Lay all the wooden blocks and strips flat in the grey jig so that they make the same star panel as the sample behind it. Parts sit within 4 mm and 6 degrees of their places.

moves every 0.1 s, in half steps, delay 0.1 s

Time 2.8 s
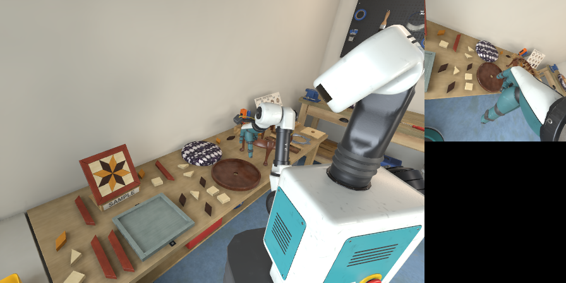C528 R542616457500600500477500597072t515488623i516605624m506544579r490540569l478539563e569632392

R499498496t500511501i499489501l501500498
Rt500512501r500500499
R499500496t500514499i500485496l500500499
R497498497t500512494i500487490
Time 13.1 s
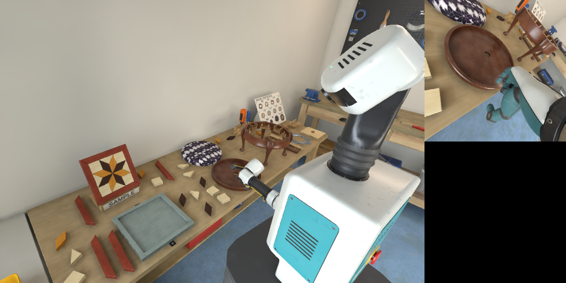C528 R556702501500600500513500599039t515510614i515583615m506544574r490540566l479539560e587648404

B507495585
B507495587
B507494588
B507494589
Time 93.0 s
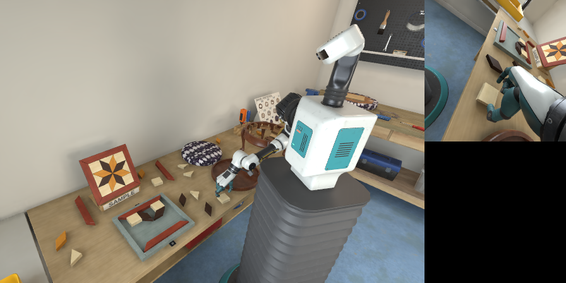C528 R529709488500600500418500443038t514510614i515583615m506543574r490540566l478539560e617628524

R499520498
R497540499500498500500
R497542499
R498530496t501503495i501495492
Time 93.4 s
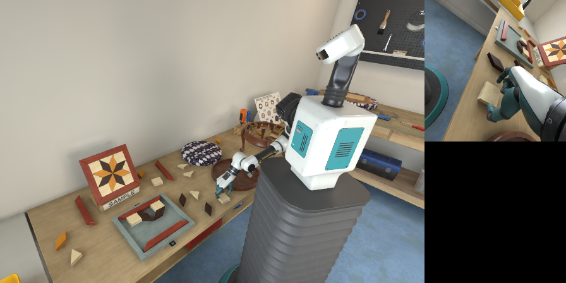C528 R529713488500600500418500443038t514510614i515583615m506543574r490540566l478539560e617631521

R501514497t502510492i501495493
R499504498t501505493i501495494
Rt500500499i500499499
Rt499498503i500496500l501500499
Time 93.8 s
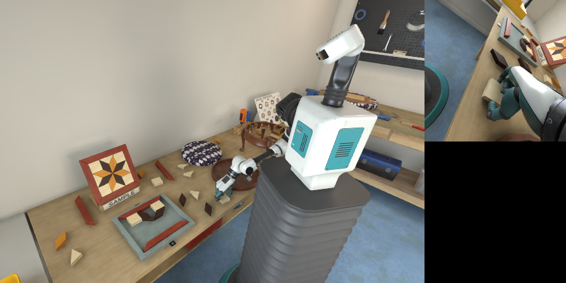C528 R529718488500600500418500442030t516517608i516580608m506543574r490540566l478539560e617633519

R499498498t499501503i500494499m500500498r500500498l501501498
Rt500506501i501493499m500500497r500500497l501500497
Rt501507500m500500497
R499486498t501508497i501494498m500500497r500500497l501500497
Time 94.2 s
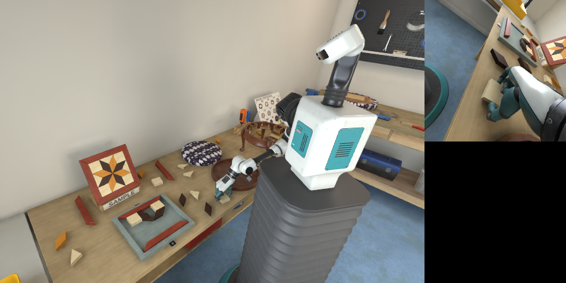C528 R529718488500600500418500442031t515514611i516577608m506543572r490540564l479539558e617634519

R499466498m500500497r500500497
R491450491m500500497l500500498
R478444482m500500497r500500497l500500498
R457448465500498500500
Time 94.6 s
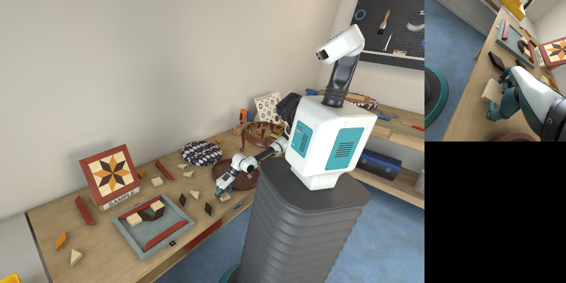C528 R529713488500600500418500442030t516515609i516577608m506544568r490540561l479539555e617631522

R434458449500494500500m500500497r500501497l500501498
R417476437500492500500
R409488432500492500500
R407496429500492500500m500501498r500501498l500501498
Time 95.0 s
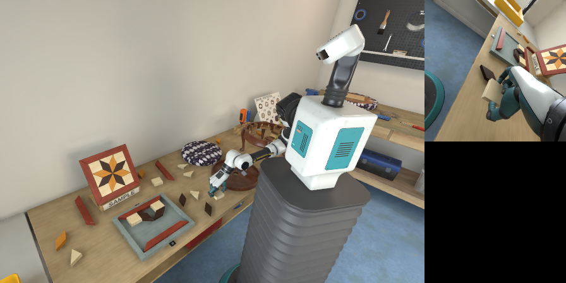C528 R518705479500600500420500440030t516515609i516577608m506544565r490541558l479540553e610639516

R406496427500492500500
R403496426500492500500
R404496428500494500500m500501499r499502499l500501500
R407498429500494500500
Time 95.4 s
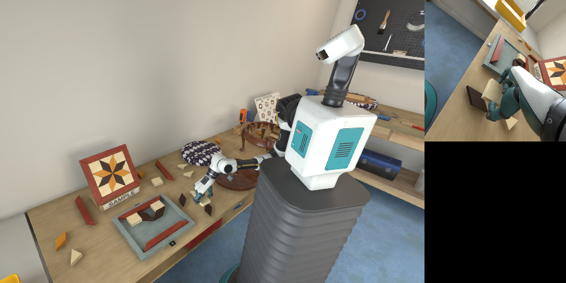C528 R499705466500600500424500435031t516515609i516577608m506545563r490541556l478541551e594653495

R407498429500492500500
R406498427500492500500
R406502427501492502500
R417508437501494502500
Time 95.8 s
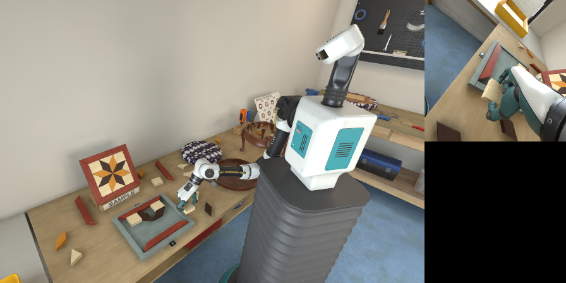C528 R480705452501600500427500432031t516515609i516577608m506545563r490543556l478542551e575656478

R433516447501496502500
R459516469500498500500
R482510484
hold
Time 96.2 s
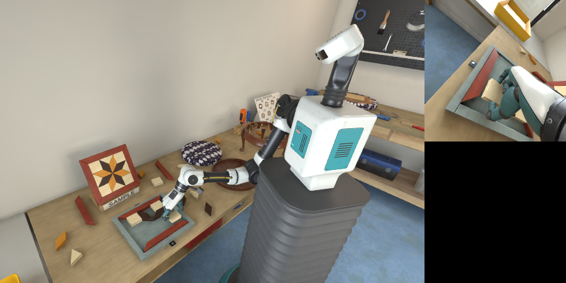C528 R466708442501600500429501429031t516515609i516577608m506545563r490543556l478542551e560653467

R504498500501500502500
hold
hold
R504502498
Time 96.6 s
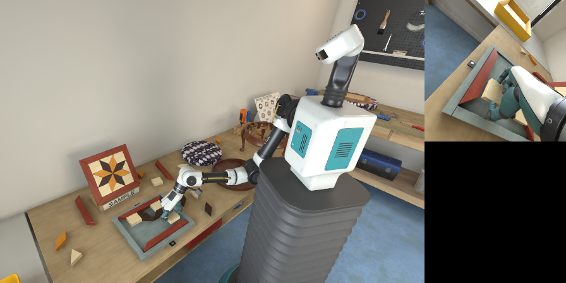C528 R466709442500600500430500429031t516515609i516577608m506545563r490543556l478542551e559653467

R504508498
R504516498
R502518499
R503520496
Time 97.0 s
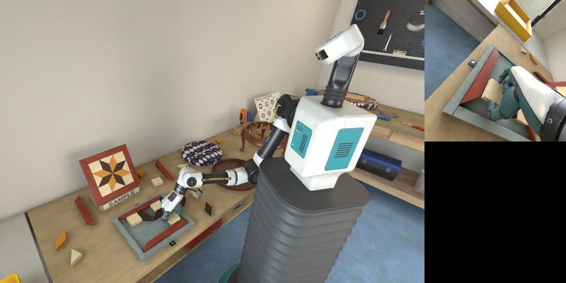C528 R466711441500600500430500429031t516515609i516577608m506545563r490543556l478542551e560653467

R505520496t500505499i500495499
R505514496t500502500i500498500
R504506498t500499502i500501500
Rt499498504i499503502
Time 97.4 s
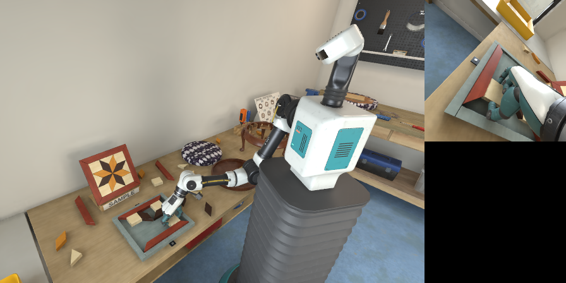C528 R466715441500600500430500429031t515515609i516577608m506545563r490543556l478542551e559653466

R502498499t499497507i499504505
hold
Rt501499501i500503505m500499503r500499502l500499501
Rt499499499m500499504
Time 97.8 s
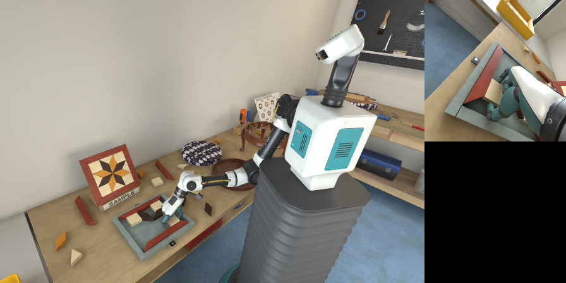C528 R466715441500600500430500429037t515512615i515581612m506545563r490543556l478542551e559653466

R502488499
R502466499r500500502l501500501
R508452503t502504493i501495493m500499508r500498509l501498508
R523452511500502500500r500498508l501498507
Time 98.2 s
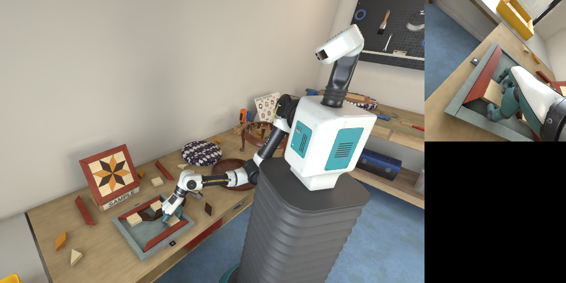C528 R466713441500600500430500429038t514511614i515583615m506544567r490542558l478541552e560653466

R542464524t502504494
R562480537500504500500t500503497i500496498
R577494546500506500500t500501500i500499500
R586498550500506500500t500504500i500497499m500500498r500500499l500500499
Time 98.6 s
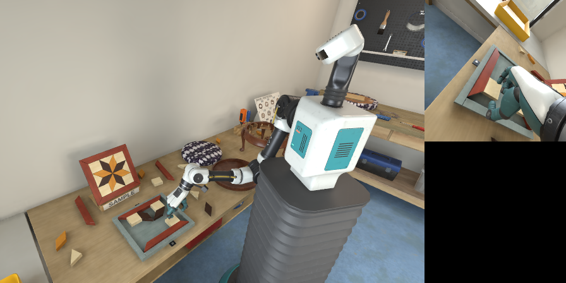C528 R473706445500600500429500430029t516516607i516578608m506543574r490540566l478539559e568655471

R589498553500506500500t500502500m500501500r500500501l501500500
R589498553t500503499i500496499m500500499r500500499
R589500553499506498500t500500499i500499500m500500501r500500501
R588502551499506498500t500501500i500498500r500501500
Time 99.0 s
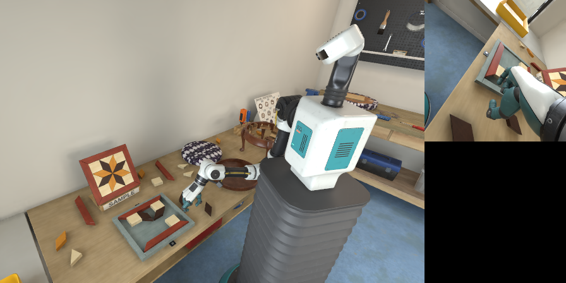C528 R491706456500600500426500433025t516519607i516574607m506544573r490540566l479539559e586656482

R579506547t501499500i500501500r500500501
R563512537500504500500
R540512523
R519508511
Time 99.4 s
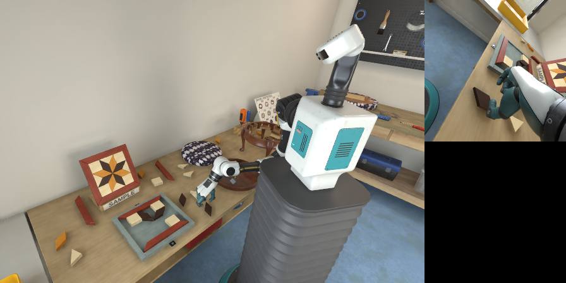C528 R506707465500600500424500436025t517519606i516574607m506543574r490540566l479539559e601652495

hold
hold
hold
hold
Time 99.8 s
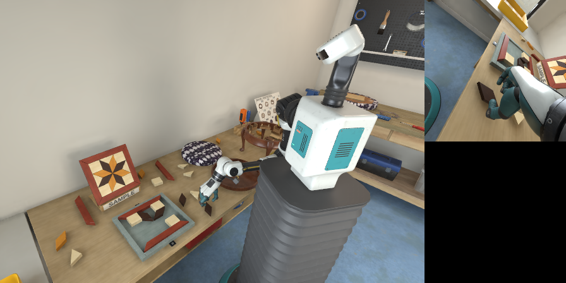C528 R509708467500600500423500436025t517519606i516574607m506543574r490540566l479539559e604650497

hold
R499496498e497510508
Re499518512
Re498526514
Re497528517
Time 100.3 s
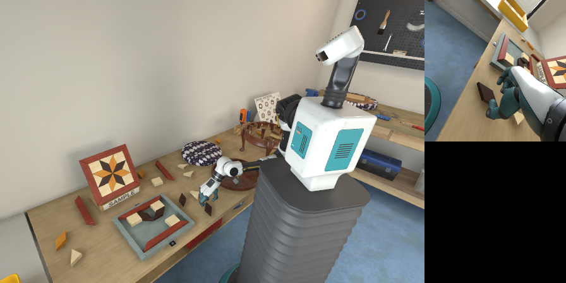C528 R509708467500600500423500436025t517519606i516574607m506543574r490540566l479539559e603652497

Re496530520
R499496498e495534522
Re494534525
Re491534528
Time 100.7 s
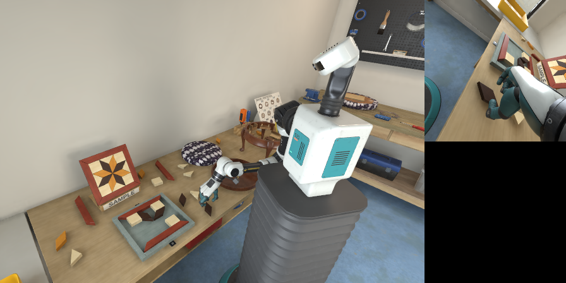C528 R509708467500600500423500436025t517519606i516574607m506543574r490540566l479539559e603658500

Re491534528
Re489534529
Re487534533
Re484532536
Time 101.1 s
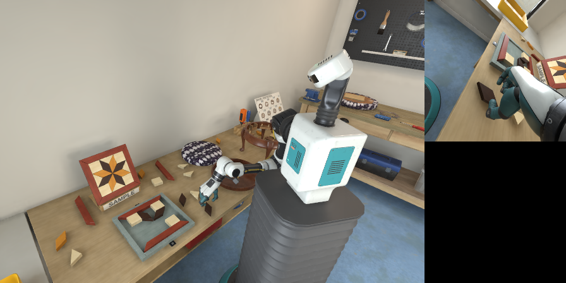C528 R509708467500600500423500436025t517519606i516574607m506543574r490540566l479539559e602665505

Re483528539
R500498496e484524536
Re484518532
Re487512528
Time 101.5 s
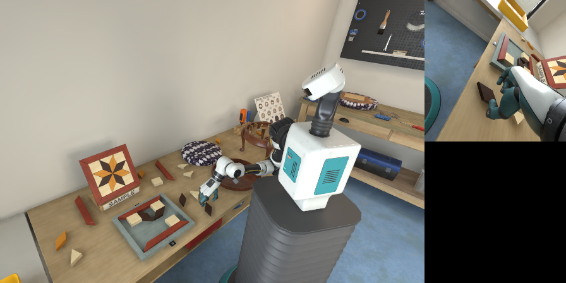C528 R509708467500600500423500436025t517519606i516574607m506543574r490540566l479539559e600671511

R499498498
R499500498e491502519
Re493500514
hold
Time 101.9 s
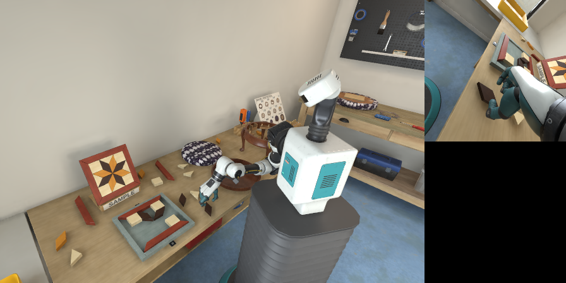C528 R508708467500600500423500436025t517519606i516574607m506543574r490540566l479539559e598673515

hold
hold
hold
R499528498
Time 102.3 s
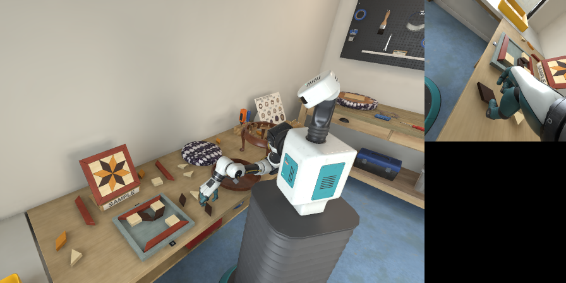C528 R509708467500600500423500436025t517519606i516574607m506543574r490540566l479539559e597674515

R499554498
R501554497
R500534496t500505500i500495500
R499516498
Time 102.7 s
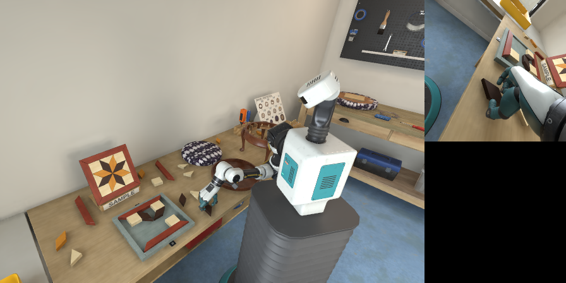C528 R509716467500600500423500436025t517519606i516574607m506543574r490540566l479539559e600676510

Rt500504500
Rt500498500i500500501
Rt499499500i500498500r500500499
Rt500502499i501495498m500500497r500500497l500500498
Rt500505499i501494498l500500497
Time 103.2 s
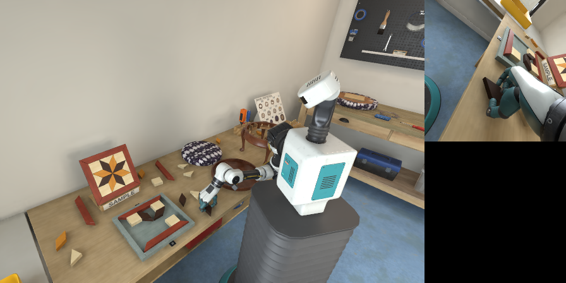C528 R508718467500600500423500436021t517521606i517571608m506543574r490540566l479539559e601677509

Rm500500497r500500497
R500488496t501506499i501494499m500500497r500500497l501501497
R500468496m500500497r500500497
R492448493500498500500t500506498i501493498m500500497r500500497l501501498
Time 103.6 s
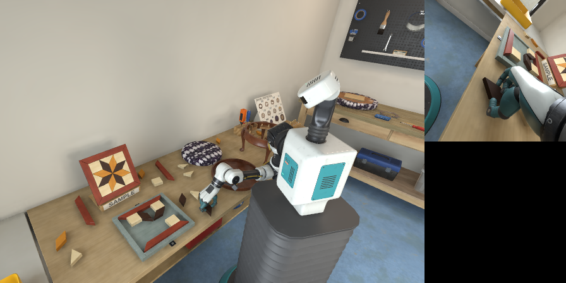C528 R509718467500600500423500436019t517522606i517569607m506544570r490540563l479539556e601677509

R481440489499492498500m500500497r500500497l500500498
R463448478501484497500
R444464466502474499500t500506498m500500497r500501497l500500498
R429478456500466500500
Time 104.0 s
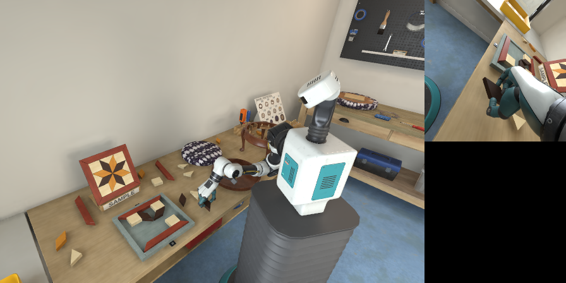C528 R505708465501600500426500432019t517523607i517569608m506544567r490540559l479540553e593676513

R422490452500462500500
R420494451500462500500m500501498r500501499l500501499
R420496451500462500500
R421498453500462500500
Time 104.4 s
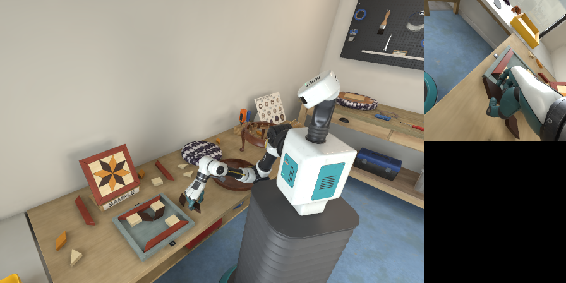C528 R490705457501600500445501417019t517523607i517569608m506544564r490541557l479540552e573684498

R420498451500460500500r499501499l500501499
R422496452500462500500
R422496452501462502500
R422498452501462502500
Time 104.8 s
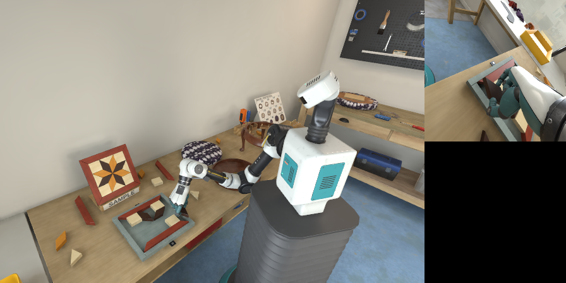C528 R474705448501600500469501405019t517523607i517569608m506545563r490542556l478542551e552683482

R422502452499462503500
R431506457498466501500
R447516467500474500500
R467516478501482502500
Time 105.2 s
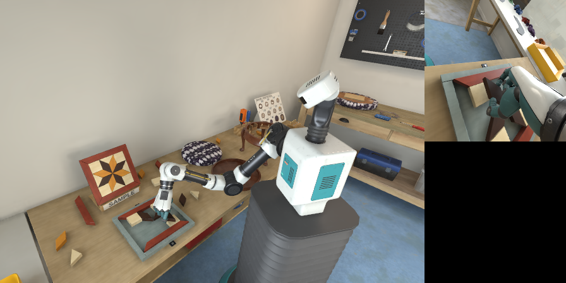C528 R459706439501600500494500400019t517523607i517569608m506545563r490542556l478542551e534674469

hold
hold
hold
hold
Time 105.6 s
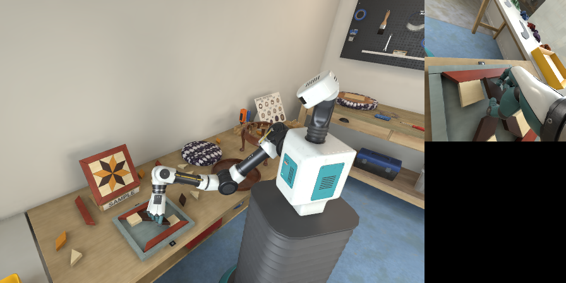C528 R454709436500600500503500400019t517523607i517569608m506545563r490542556l478542551e528670466

hold
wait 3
R504496500
hold
hold
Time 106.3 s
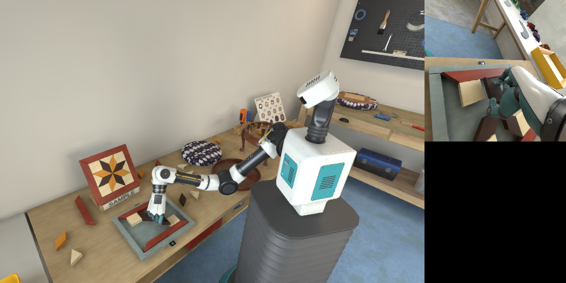C528 R455709436500600500502500400019t517523607i517569608m506545563r490542556l478542551e529670466

R502496499
hold
R501500497
R501504497
R501512497
R504516498
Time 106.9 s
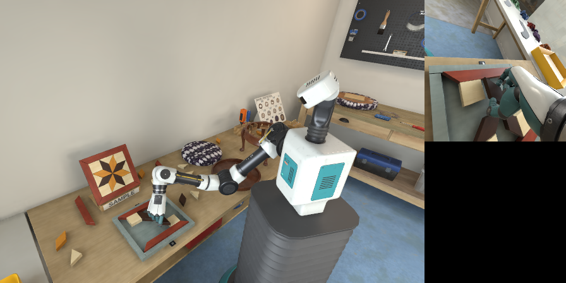C528 R455710436500600500502500400019t517523607i517569608m506545563r490542556l478542551e529670466

R506522499
R507520501498502501500t500505498i501495498r500501500
R504514500t500502500i500498500
R504504500500502500500t500499500i500501500r500499500
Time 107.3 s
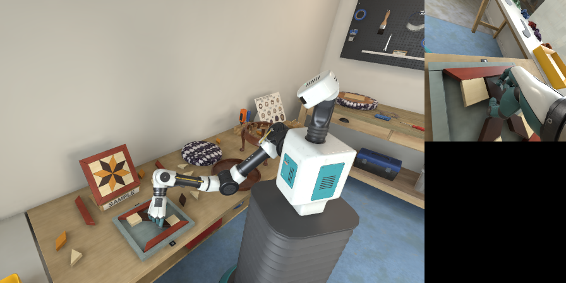C528 R455714436500600500502500400019t517523607i517569608m506545563r490542556l478542551e530671466

Rt500497500i500502500r500499500
hold
R502498499
Rt500501500
